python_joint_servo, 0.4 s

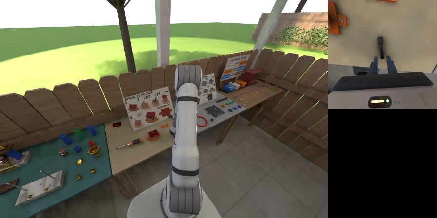R joints 32 38 122 1 20 136, 426 -231 29, -1 1 -100, 19 -98 -1, 24. Torso joints 507. Base. Camera -1 110 768, 67 -36 -65, -47 -88 0
arm.servo_j([0.567, 0.667, 2.136, 0.012, 0.353, 2.375])
arm.gripper.move(0.024)
torso.move(0.507)
base.move(0.000, 0.000, 0.000)

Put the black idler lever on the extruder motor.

arm.servo_j([0.567, 0.694, 2.132, 0.013, 0.328, 2.374])
